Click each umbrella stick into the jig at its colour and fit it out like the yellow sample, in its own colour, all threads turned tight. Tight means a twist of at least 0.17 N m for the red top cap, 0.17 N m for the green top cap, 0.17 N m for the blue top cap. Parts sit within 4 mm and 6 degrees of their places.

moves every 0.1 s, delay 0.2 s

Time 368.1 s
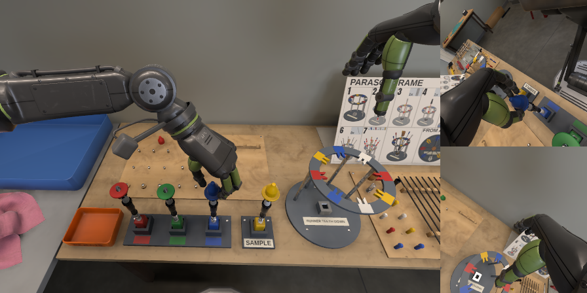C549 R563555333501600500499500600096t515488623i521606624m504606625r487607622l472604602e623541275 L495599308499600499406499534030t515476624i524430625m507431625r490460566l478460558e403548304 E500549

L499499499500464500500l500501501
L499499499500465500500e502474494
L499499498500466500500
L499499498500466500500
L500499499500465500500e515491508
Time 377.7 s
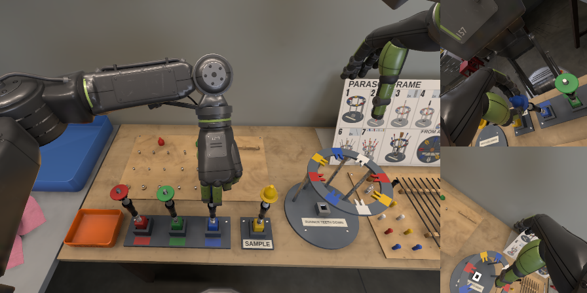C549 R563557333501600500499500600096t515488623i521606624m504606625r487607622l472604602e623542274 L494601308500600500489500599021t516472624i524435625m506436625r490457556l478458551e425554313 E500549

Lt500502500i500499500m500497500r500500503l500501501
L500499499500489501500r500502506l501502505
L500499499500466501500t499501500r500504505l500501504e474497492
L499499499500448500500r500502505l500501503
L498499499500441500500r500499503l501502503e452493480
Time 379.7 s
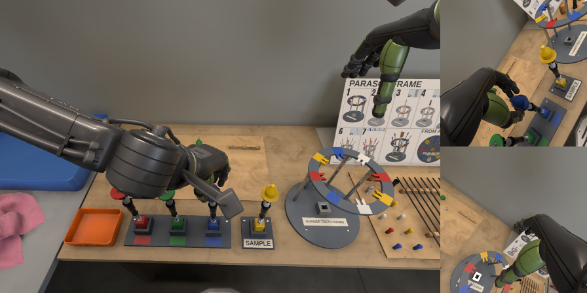C549 R563556333501600500499500600096t515488623i521606624m504606625r487607622l472604602e623542275 L494600308500600499457499410030t515476624i524431625m506431625r490460566l478461560e410531304 E500549

L499499498500471501500
L498499499500486501500t500495500m500505500
L498499499500494500500t500495500i500504500m500505500
L499500499500501500500t500501500m500505500
L499500499500509500500i500504501m500500499
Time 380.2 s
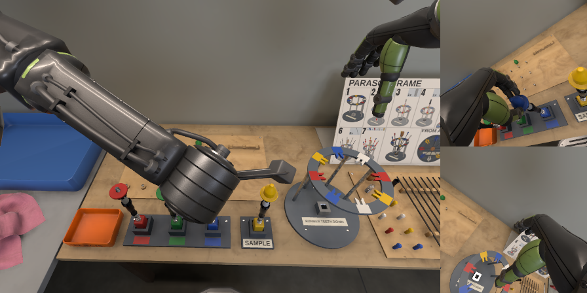C549 R563556333501600500499500600096t515488623i521606624m504606625r487607622l472604602e622541275 L494600308499600500515500401021t515471625i524434625m506436625r490460566l478461560e431527310 E500549

L499500499499523500500t500494499i499500500m500502499
L499500499499539500500t501486497i499501499m500503499r500499498l501499498
L498500499500549500500t501482495i499504498m500506498r500500497e444510484
L498500500500552500500i499506498m500507497r500500497l501500497
L499500500500549499500i499508498m500508497r500500497l500500498e452509478
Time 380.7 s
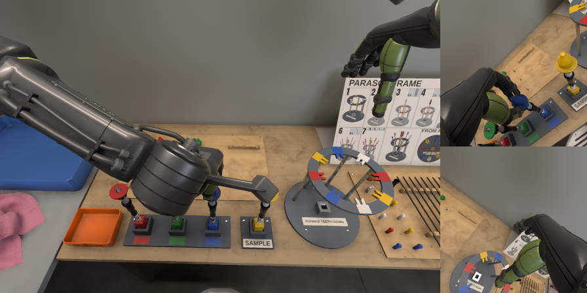C549 R563556333501600500499500600096t515488623i521606624m504606625r487607622l472604602e622541275 L494600308499600499474499404018t516469625i524435625m506437626r490459565l479461558e421529308 E500549

L499500500500544499500t499487496r500500497l500500498e467499479
L499500499500540500500r500500497l500500498
L500499499499537500500
L500499500499534499500r500499497l500499498
L500499501500533499500e494520503
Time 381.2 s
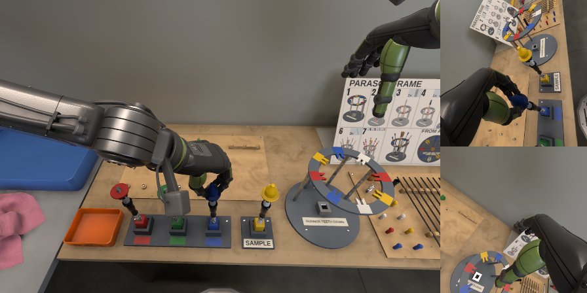C549 R563556333501600500499500600096t515488623i521606624m504606625r487607622l472604602e623542275 L494600308499600500411499455016t516468624i524436625m506438625r490460560l479460555e400530298 E500549

L500499500501535499500r500499498l500499498e496540509
L500499499500538500500e502552514
L499499499500541500500r499499498l500499498e510545515
L500499498500546500500
L500499498500551500500
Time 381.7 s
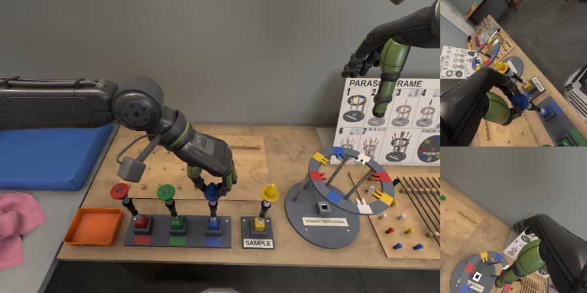C549 R563556333501600500499500600096t515488623i521606624m504606625r487607622l472604602e623542275 L495600309499600499402499518017t516469624i524436625m506438625r490459557l478459552e398545300 E500549

L500499498500552500500
L500499498500553500500e543506521
L500498498500553500500
Re500500500 L499498499500547500500t499490497i499505498m500505498r500499500e542493513
L499498499500529500500t500497499i500501499m500502499
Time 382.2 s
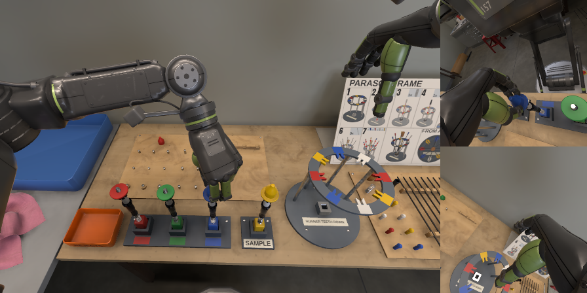C549 R563556333501600500499500600096t515488623i521606624m504606625r487607622l472604602e623542274 L495601308499600499457500590017t516469624i524436625m506438625r490458556l478458551e415555310 E500549

Lt500501500i500499500m500499500r500501500
Lt500503500i500497500m500497500r500501500
Lt499505500i500495500m500494500
Lt499506500i500495500m500494499r500502503l500501501
L499500499t499504500i500498500m500496500r500501506l501502505
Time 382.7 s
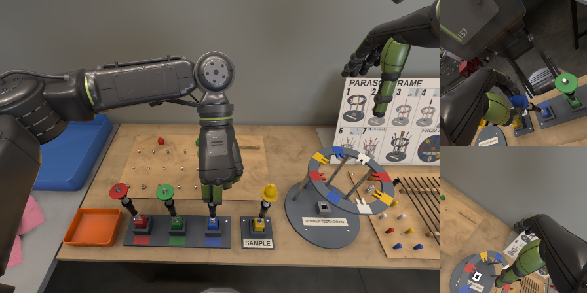C549 R563556333501600500499500600096t515488623i521606624m504606625r487607622l472604602e622541274 L494600308499600499490501600022t516472624i524433625m506435626r490459556l478458551e426553314 E500549

L500500499501494500500t500501500m500499500r500501505l500501504
L500500498501472500500l500501502e478499494
L499499498501451500500r500499504l501502503
L497499498501442500500e452492481
L497500499500441499500
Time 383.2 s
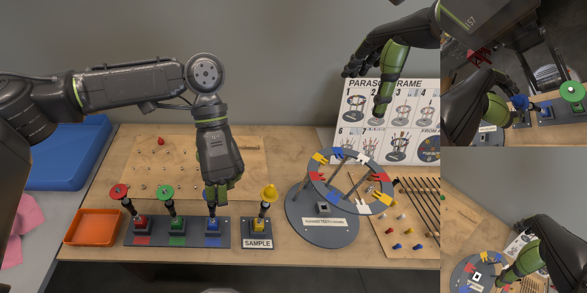C549 R563556333500600500499500600096t515488623i521606624m504606625r487607622l472604602e622542274 L495601308499600500464499593030t515476624i524430625m506431625r490460562l478460555e421554312 E500549

L499499499500445498500r500500502l500500501e460485477
L500498499501449499500l500499501e470475479
L500499499501455499500
L500499499500462499500l500499501e488476487
L499499499500466499500
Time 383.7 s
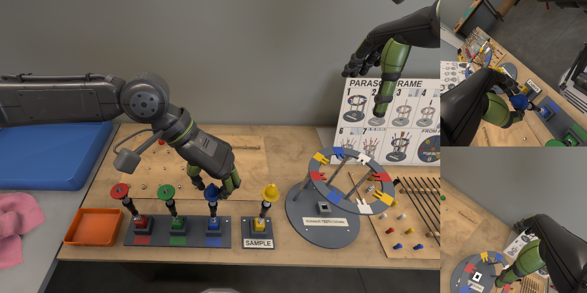C549 R563556333501600500499500600096t515488623i521606624m504606625r487607622l472604602e623541274 L495600308499600501402499519030t515476624i524430625m506431625r490459566l479461559e400546302 E500549

L499499498500467499500e501477494
L499499498500466500500
L499499498500465500500
L499499499500465499500
L500498500500461499500e522495513
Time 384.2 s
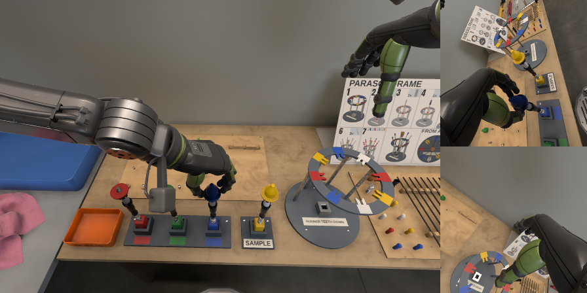C549 R563556333501600500499500600096t515488623i521606624m504606625r487607622l472604602e623541275 L494600308499600500410499457030t515476624i524430625m506431625r490459566l479461559e398534298 E500549

L500499499500454500500
L500499499501450500500
L500499499501445500500e562490523
L500498498500448500500t500495500i500504500m500505500
L500498498500463500500
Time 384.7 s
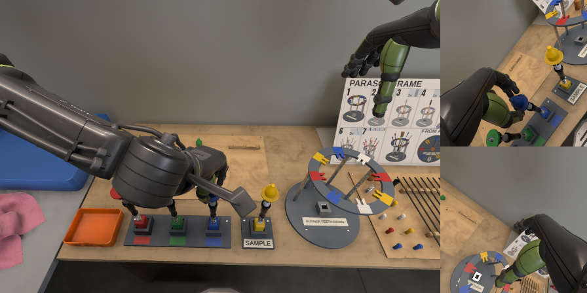C549 R563556333501600500499500600096t515488623i521606624m504606625r487607622l472604602e623541275 L494600308500600500469500405030t515476624i524430625m506431625r490459566l479461559e413531306 E500549

L499499498500480501500t499495500i500504500m500505500
L497500499500491501500t499495500i500504500m500505500
L497500499500498500500t500501500i500504500m500501500
L498500499500506500500i500504500
L499500499500516500500t500497499i499500500m500502499e484498496
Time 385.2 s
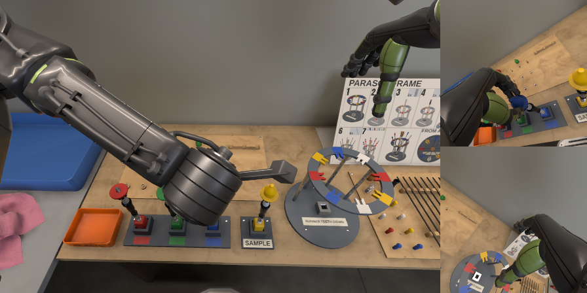C549 R563556333501600500499500600096t515488623i521606624m504606625r487607622l472604602e622541275 L494600308500600501516501401020t515471625i524436625m506436626r490459566l479461559e431530311 E500549

L500500499500533500500t500489497i499501499m500505498r500500499l500500499
L499500499499546500500t501487497i499503499m500506498r500500497l501500497
L498500500499551500500e441510480
L498500500500551500500t500489497i500505499m500506498r500500497l501499497
L499499500501546500500t499488497m499507498r500500497e461503479
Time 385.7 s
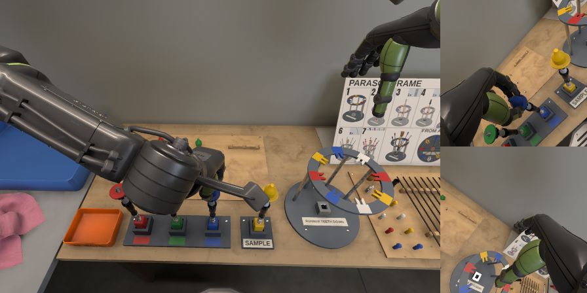C549 R563556333501600500499500600096t515488623i521606624m504606625r487607622l472604602e622541275 L494600308499600499464499407018t516470624i523436625m506437625r490460564l479461557e417531307 E500549

L499500500500542500500t498487496i499506498r500500497l500500498e474497482
L500500500499538500500t498486496i499506498m500508497r500500497l500500498
L500499500499535499500r500500497l500500498
L500499500500533499500l500499498
L500499500500534499500r500499497l500499498e497523505
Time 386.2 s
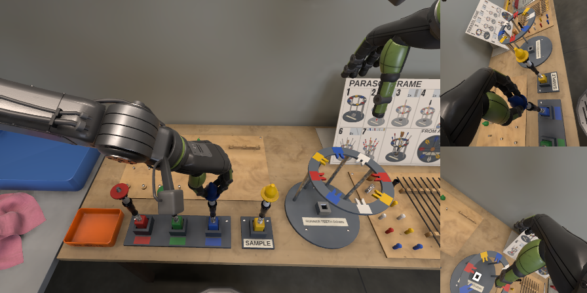C549 R563556333501600500499500600096t515488623i521606624m504606625r487607622l472604602e623541275 L494601308499600500408499461016t516469624i524438625m506437625r490460560l479460554e399532298 E500549

L500499499500536500500e499542511
L499499499500538500500e506549514
L499499499500543500500
L500499499500548500500r499499499l500499499
L501499498500552500500
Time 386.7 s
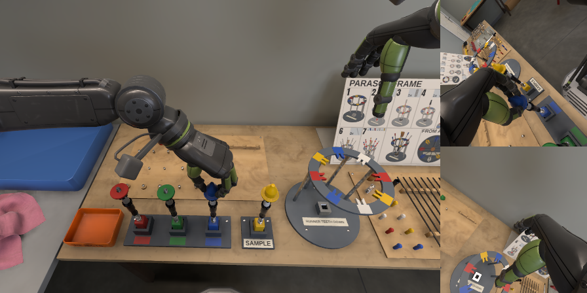C549 R563556333501600500499500600096t515488623i521606624m504606625r487607622l472604602e623541274 L494601309499600500403499526016t516469624i524438625m506437625r490459557l478459552e399546301 E500549

L501499498500552500500e542510521
L500498498500553500500
L499498498500552500500t498487496r500499500e547500516
L499498498500539501500t499494499i500502500m500504499
L499498499501518501500t500501500i500499500m500499500r500501500
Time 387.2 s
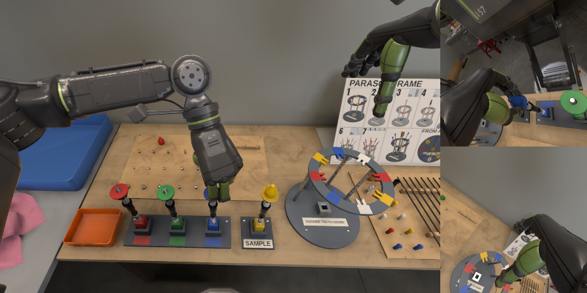C549 R563556333501600500499500600096t515488623i521606624m504606625r487607622l472604602e623541274 L495601308500600499465501594016t516469624i524438625m506437625r490458556l478458551e417555311 E500549

Lt500502500i500498500m500498500r500501500
L498499499t500504500i500496500m500496500
L499499499501499500500t499505500i500494500m500494500r500501502l500501502
Li500496500r500501503l500501503
Lm500498500r500501507l501502506
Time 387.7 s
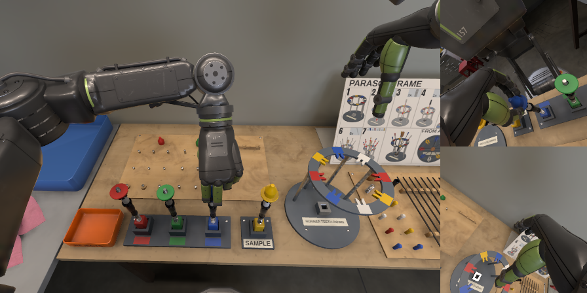C549 R563556333501600500499500600096t515488623i521606624m504606625r487607622l472604602e623541274 L494600308499600500489500599024t516473625i524434625m506434626r490459556l478458551e425554314 E500549

L499500499500496500500l501501504
L499500499500476500500r500500504l500500503
L499499499500453500500r500500502l500500502e460497487
L498499499500442499500r500500502
L498498499500442499500r500500502
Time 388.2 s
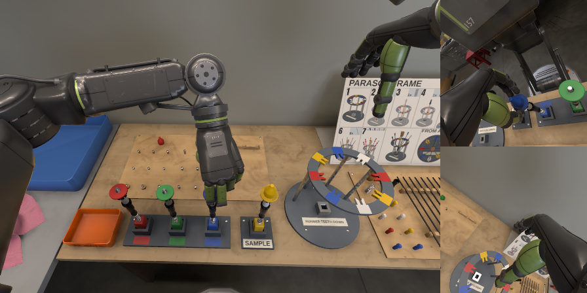C549 R563556333501600500499500600096t515488623i521606624m504606625r487607622l472604602e622541274 L495601308499600500465500594030t515476625i524431625m506430626r490460564l478460557e422555313 E500549

L499499499500446499500l501500501e460486478
L500499499501449499500e469474479
L500499499500455500500
L500499499500460499500l500501501
L499498499500463499500e495479491
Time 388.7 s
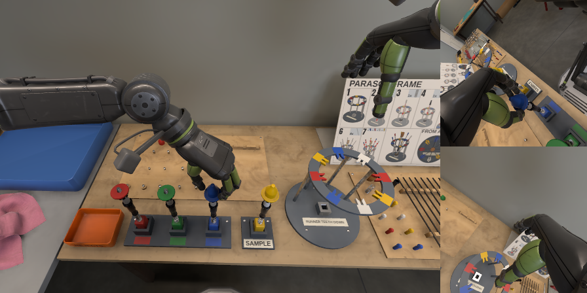C549 R563556333501600500499500600096t515488623i521606624m504606625r487607622l472604602e623541274 L495601308499600500402499520030t515476625i524431625m506430626r490460566l479460559e400548302 E500549

L499499498500464500500e501476495
L499499498500465500500
L499499499500466500500
L499499500500465499500e514495508
L500499499500461499500
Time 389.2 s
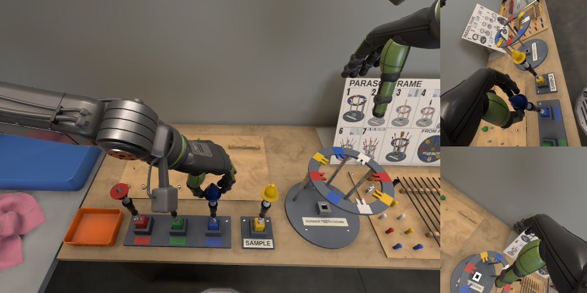C549 R563556333501600500499500600096t515488623i521606624m504606625r487607622l472604602e623541275 L495601308499600500410499456030t515476625i524431625m506430626r490460566l479461559e398536298 E500549

L500498499500455500500
L500499498500449500500e551490523
L500499498500445500500
L500498498501450500500t500494500i500504500m500506500
L499498499501466501500
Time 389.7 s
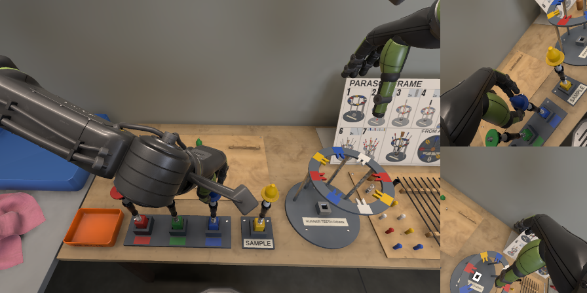C549 R563556333501600500499500600096t515488623i521606624m504606625r487607622l472604602e623541274 L495600308500600499471500404030t515476625i524431625m506430626r490460566l479461559e413533306 E500549

L498500499500482501500t500494499i500505500m500506499e522497504
L498500498499492500500t500500499i500505500m500506499
L498499499500499500500i500505500m500501500
L499499499500507500500t500496499i499501499m500502499
L499500499500518500500t501488498i499501499m500503498r500500498l500499498
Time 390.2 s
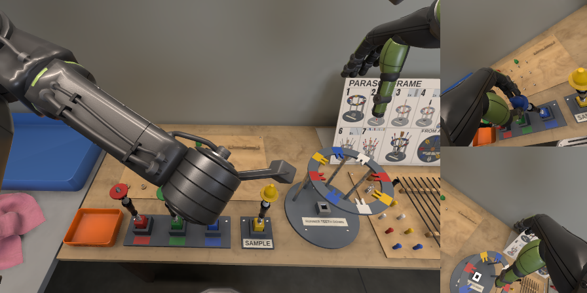C549 R563556333501600500499500600096t515488623i521606624m504606625r487607622l472604602e622541275 L494600308500600500515500401020t515473624i524437625m507437626r490460566l479461559e431531311 E500549

L499500499499534500500t501485497i499502499m499505498r500500497l501500497
L498500499499546500500t500487497i499504499r500500497l501499497e445507484
L497500500500552500500i499506498m500507497r500500497l501499498
L498500500501551500500t499488496i499507498r500500497l501500498e449510477
L499501500500546500500r500500497l500500498e463502479
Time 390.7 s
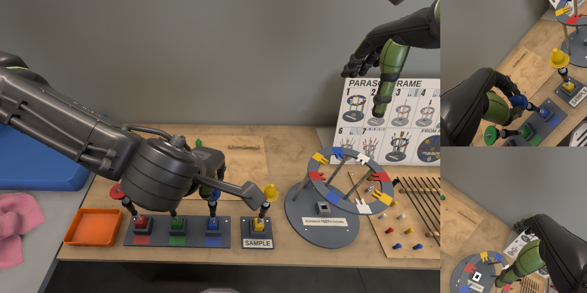C549 R563556333501600500499500600096t515488623i521606624m504606625r487607622l472604602e622541275 L494600308500600499461499408017t516469624i524436625m506437625r490460563l479460556e416533307 E500549

L499501499500541500500r500500497l500500498e476494482
L499500499500538499500
L499500500499535499500r500499497l500499498
L500500500499534499500
L500499500500535499500e499529507
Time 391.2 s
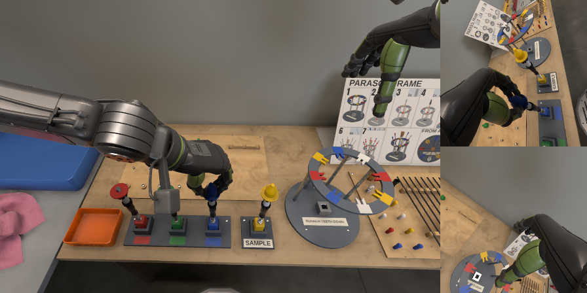C549 R563556333501600500499500600096t515488623i521606624m504606625r487607622l472604602e623541275 L494600308499600500407499463017t516470624i524437625m506438625r490460559l479460553e398533298 E500549

L500499500500538500500m500506498r500499499l500499499e503546513
L500500499500540500500
L500499498500545500500
L500499498500550500500r499499499l500500499
L500499498500553500500
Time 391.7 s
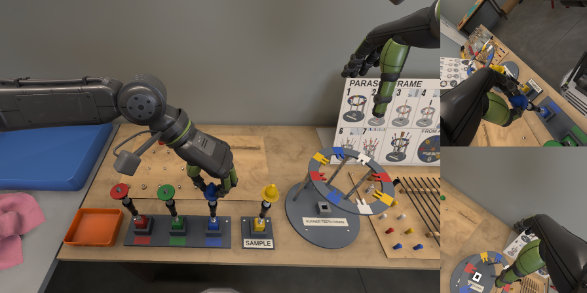C549 R563556333501600500499500600096t515488623i521606624m504606625r487607622l472604602e623541274 L494601309500600499405500531017t516470624i524437625m506437625r490458557l478458551e399547301 E500549

L500499499500552500500
L500499499500552500500e544503517
L500499498501550500500t499490497i499504498m500505498r500499500e545494515
L499499498501533500500t500496499i500502499m500502499
L499499499t500501500i500499500m500499500r500501500
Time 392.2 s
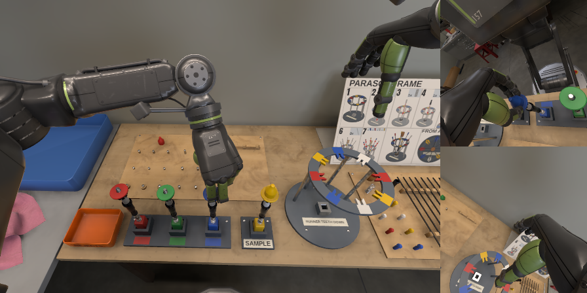C549 R563556333501600500499500600096t515488623i521606624m504606625r487607622l472604602e623541274 L494601308500600499471501596017t516470624i524437625m507437625r489458556l478458551e418555311 E500549

Lt500503500i500497500m500497500r500501500
Lt500504500i500496500m500496500
hold
Lm500497500r500500501l500501501
L500499499500497500500t499502500i500498500m500497500r500502503l500501503
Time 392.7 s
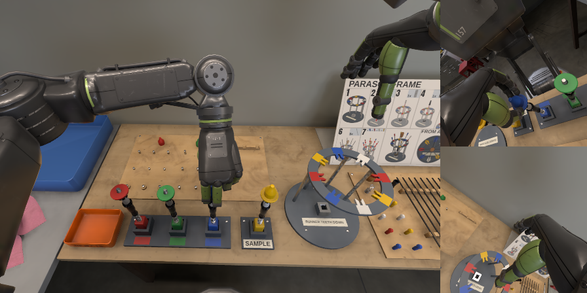C549 R563557333501600500499500600096t515488623i521606624m504606625r487607622l472604602e623541274 L494601308500600499490501599025t516473624i524433625m507433625r490458556l478458551e425554314 E500549

L499499498500481500500r500501506e486496496
L499499498501463500500r500501504l501501506
L498498498501453500500l501500504
L498498499500449500500r500500502e458492482
L499499499500448499500l500500502
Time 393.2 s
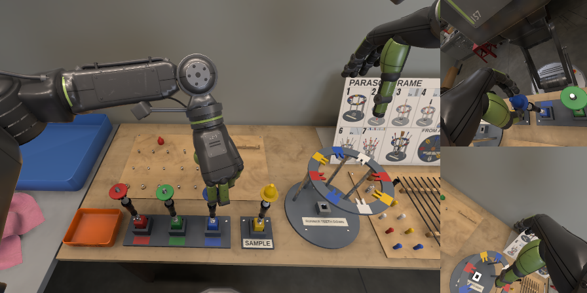C549 R563556333501600500499500600096t515488623i521606624m504606625r487607622l472604602e622541274 L494600308499600500455499589030t515476624i524431625m507430625r490460561l478460556e418552311 E500549

L499499499501448499500r500500502
L499499499501453499500r500500502e472479480
L500499499500459499500r500500502e483472484
L500499499500462499500r500500502l501501501
L500499498500465499500
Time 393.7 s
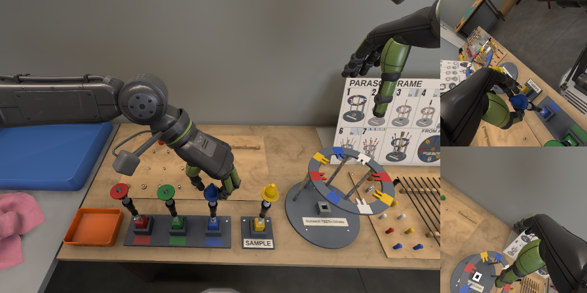C549 R563556333501600500499500600096t515488623i521606624m504606625r487607622l472604602e623541274 L495600308499600500402499519030t515476624i524431625m507430625r490460564l478460558e400545301 E500549

L499499498500467500500r500500501e502478495
L499499499500466500500
L500499499500465500500e511488504
L500499499500462499500
L500499500500459499500
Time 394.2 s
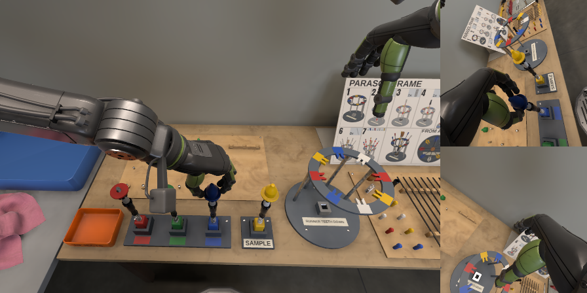C549 R563556333501600500499500600096t515488623i521606624m504606625r487607622l472604602e623541275 L494601308499600500410499456030t515476624i524431625m507430625r490460566l479461559e398533297 E500549

L500499500500454500500
L500498499500449500500e553489523
L500498499501448500500
L500499499501455500500e554490514
L500500498500475500500
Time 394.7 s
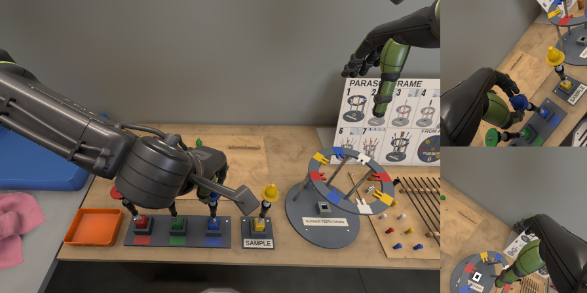C549 R563556333501600500499500600096t515488623i521606624m504606625r487607622l472604602e623541275 L495600308500600500471500404030t515476624i524431625m507430625r490460566l479461559e415530306 E500549

L498499498500492501500
L497499499
hold
Lt500496500i500503500m500505500
L500499499499499500500
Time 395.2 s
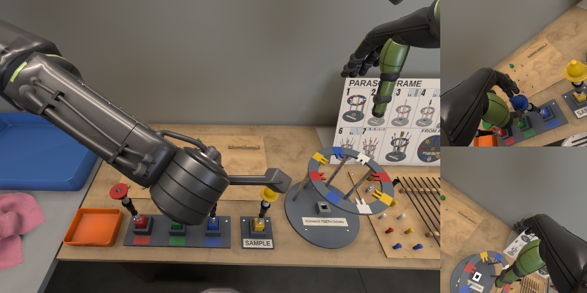C549 R563556333501600500499500600096t515488623i521606624m504606625r487607622l472604602e623541275 L494600308500600501503501400030t515476624i524431625m507430625r490460566l479461559e428527309 E500549

L499499499499498500500i500503500m500505500
L498499499500500499500t500497500i500503500m500505500
Li500503500m500505500
L499499499500500500500t500502501i500503501m499500500
L499500499500498500500t500502500i500503500
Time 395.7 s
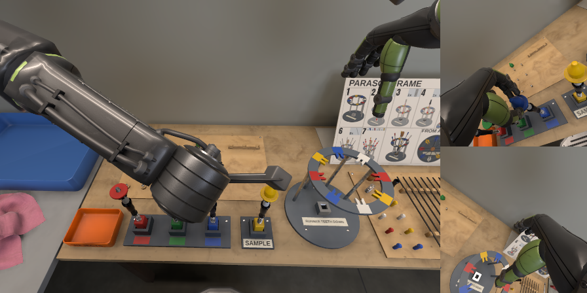C549 R563556333501600500499500600096t515488623i521606624m504606625r487607622l472604602e622541275 L494600308500600500504500400021t515472624i524435625m507436626r490460566l479461559e428527309 E500549

Li500504500m500499499
Lt500498500i500501500m500501500
Lt500490498i499504499m500504499r500500499l500500499
Lt501485497i498506498m500507498r500500497l500500497
L499499499500501500500t501486496l501500497
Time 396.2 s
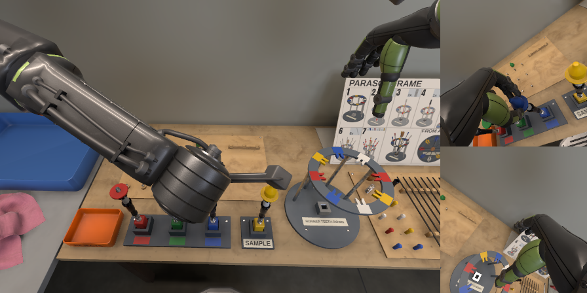C549 R563556333501600500499500600096t515488623i521606624m504606625r487607622l472604602e623541274 L494600308500600500505500400021t515473624i524438626m506436625r490460566l479461559e428527309 E500549

L499499499500502500500t501484495i499508497m500508497r500500497
L499498499500502500500t502481494i499510497m500509496r500500497l501499498
Ll501500498
Lt502481494r500500497l500500498
Li498510496m499509496l500500498
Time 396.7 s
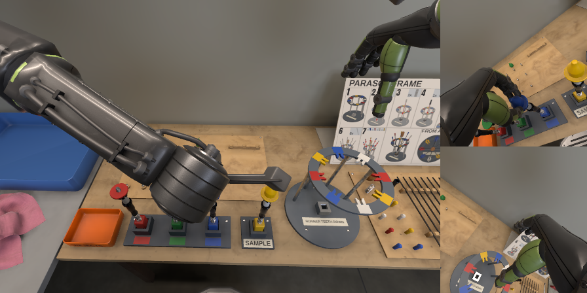C549 R563556333501600500499500600096t515488623i521606624m504606625r487607622l472604602e623541275 L494600308500600500503500400017t515470624i524438625m506438625r490460561l479460556e428527309 E500549

Lt501480493r500499497l500500498
Lt501479493i498511496m499510496l500499498
Lr500499498
Lt502479493r500499499l500499499
Lt502478492r500499499l500499499
Lt502477492i497512496
Lm500510495r499499499l500499499
Lm500511495r499499499
Lt502474490i498514495m500512494r500498499
L499498499500502500500t503472489i498515494m500513494
L499498499500506500500
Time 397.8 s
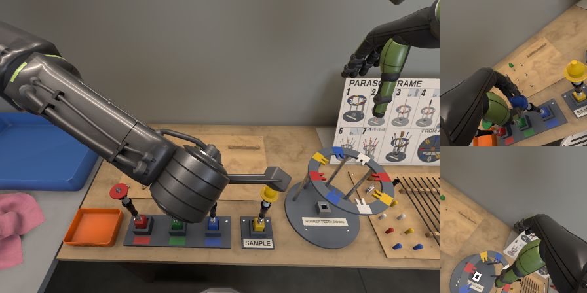C549 R563556333501600500499500600096t515488623i521606624m504606625r487607622l472604602e623541274 L494600308500600500503500400016t515470624i523438625m505438625r490458556l478458551e428527309 E500549

L499498499501511500500t503471488
L498498499501516500500
L498499500500518500500i497515494
L499499500500518499500
L499498499500519499500
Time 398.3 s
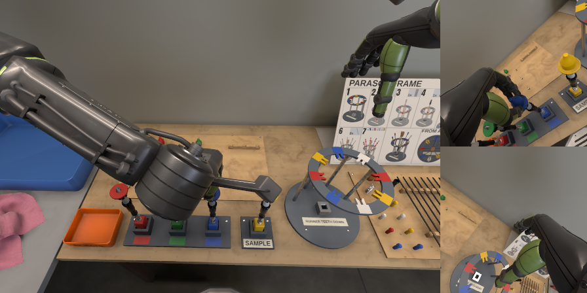C549 R563556333501600500499500600096t515488623i521606624m504606625r487607622l472604602e623541274 L494600308499600500484500401016t515469624i524438625m506438625r490457556l478458551e423528308 E500549

L499499499500519500500
L499499500500518500500
L499499499500519500500
L499499499500519499500e479502490
L499499500500519499500t501472489
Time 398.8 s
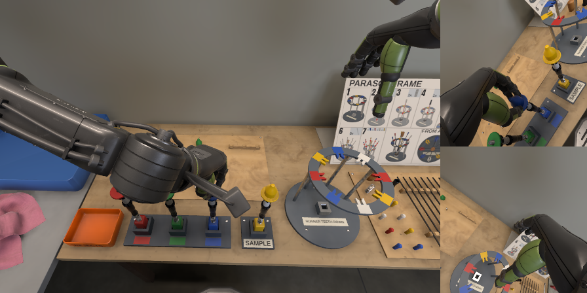C549 R563556333501600500499500600096t515488623i521606624m504606625r487607622l472604602e623541274 L494601308500600500452500412016t516469624i524438625m506438625r490457556l478458551e411531305 E500549

L498499500500518500500
L498499500500518500500
L499499499500519500500
L499499499500519500500
L499499500500519500500
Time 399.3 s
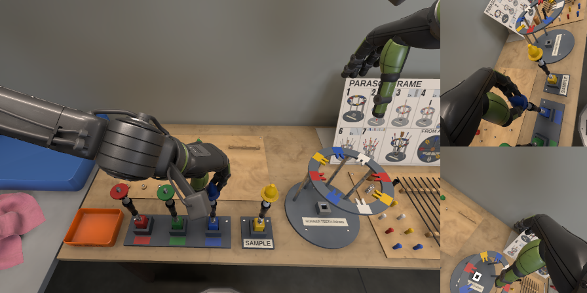C549 R563556333501600500499500600096t515488623i521606624m504606625r487607622l472604602e623541275 L494601309500600500425500434016t516469624i524438625m506438625r490457556l478458551e402532300 E500549

L499499500500519500500
L499499500500519499500e496497495
L499499499500519499500
L500499499500519500500
L500499499500519500500
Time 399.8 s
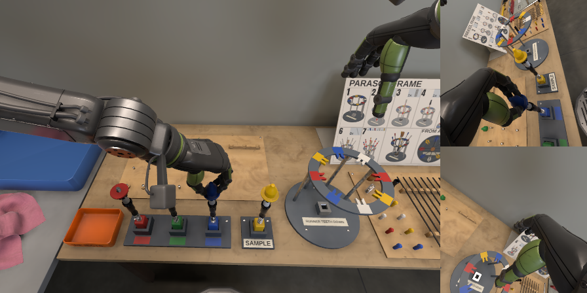C549 R563556333501600500499500600096t515488623i521606624m504606625r487607622l472604602e623541274 L494601309500600499407500464016t516469624i524438625m506438625r490457556l478458551e398532297 E500549

L500499499500519500500
L500499499500519500500
L500499499500519500500
L500499499500519500500t498472488i498516494
L500499499501520499500
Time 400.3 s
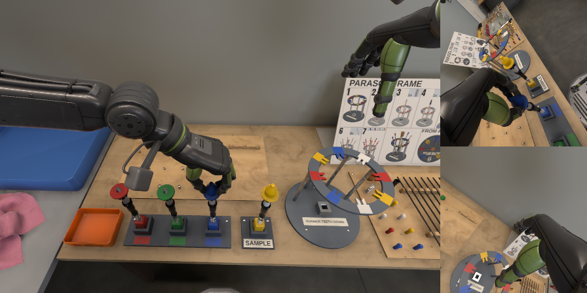C549 R563556333501600500499500600096t515488623i521606624m504606625r487607622l472604602e623541274 L494601309500600499400500498016t517469624i523438625m506439624r490457556l478458551e398536298 E500549

L500498499501519499500e504511506
L499498498500515500500
L500498498500510500500
L500498499500508500500t496473489
L499498499500507500500
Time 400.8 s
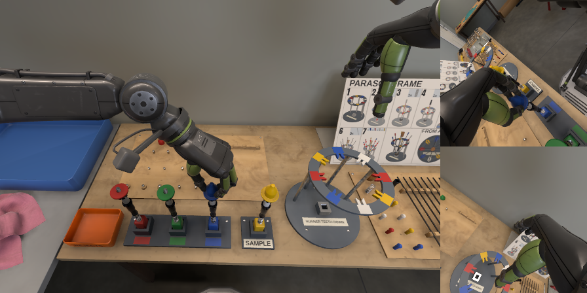C549 R563556333501600500499500600096t515488623i521606624m504606625r487607622l472604602e623541274 L494601309500600499404500528015t518469624i525438625m505439624r490457556l478458551e400542301 E500549

L499498499500506500500
L499499499500506500500
L500499499500507500500
L500498499500507500500
L500498499500507500500
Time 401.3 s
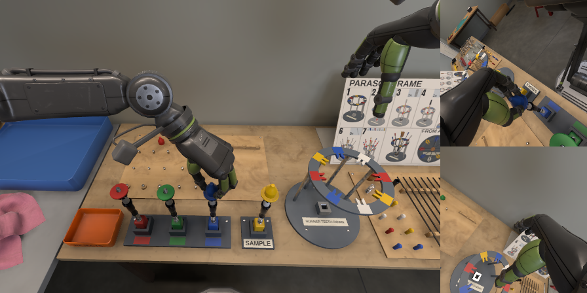C549 R563556333501600500499500600096t515488623i521606624m504606625r487607622l472604602e623541274 L494601309500600499408500539015t518469624i525438625m505439624r490457556l478458551e402544303 E500549

L499499499500499500500t494473488
hold
hold
hold
hold
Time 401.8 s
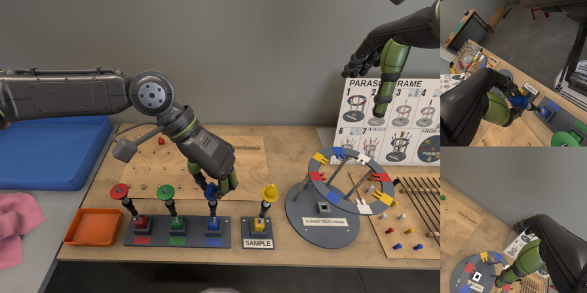C549 R563556333501600500499500600096t515488623i521606624m504606625r487607622l472604602e623541274 L495601309500600499409500542015t517469624i525439625m505439625r490457556l478458551e402545303 E500549

L499498499500495500500
L499498498500490500500t496479493i498511496m500510496
L498498497t499493498i499504499m500504499
L498498497500498500500t501501500i500499500m500499500
L499498497501486500500t501503500i500497500m500497500e495489494
L499499498501470500500t501504500i500495500m500495500e492474488
